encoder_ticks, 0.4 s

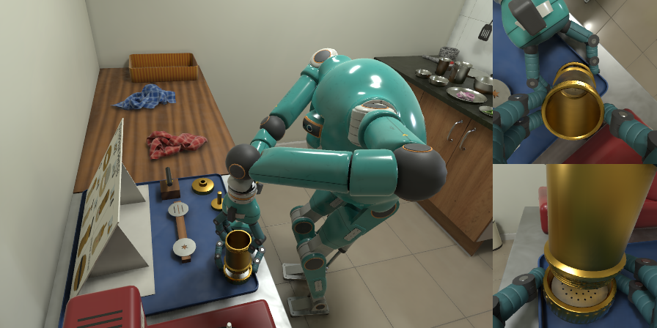R joints 79 -15 -61 43 99 -18 23, 406 431 27, 6 95 -29, 99 -3 11, 72, tips 0 -39 145, 12 53 147, -12 47 147. L joints 110 107 -95 111 -77 78 168, 414 437 135, -1 -1 -100, -79 61 1, 55, tips 0 35 145, 12 -37 146, -12 -37 146. Torso joints 418. Camera 463 943 737, -8 -80 -59, -100 5 7
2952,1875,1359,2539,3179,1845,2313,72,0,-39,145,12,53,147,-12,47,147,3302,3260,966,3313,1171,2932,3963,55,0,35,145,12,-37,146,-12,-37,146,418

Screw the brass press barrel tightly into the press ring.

2952,1875,1361,2535,3178,1848,2307,57,0,-16,140,12,54,147,-12,27,145,3288,3257,961,3317,1164,2914,3965,40,0,8,137,12,-14,141,-12,-15,141,418
